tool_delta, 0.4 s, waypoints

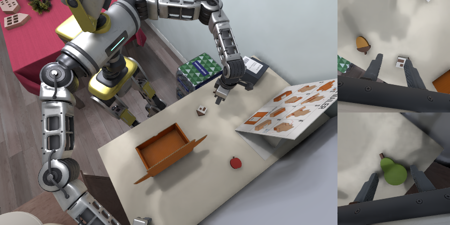R -134 784 -173, 14 99 -2, -18 0 -98, 69. L 213 678 383, 0 100 0, -53 0 -85, 46. Base. Camera 800, -5 91 42, 100 5 0

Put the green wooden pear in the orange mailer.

R500500500500500500468 L500500500 B500500500
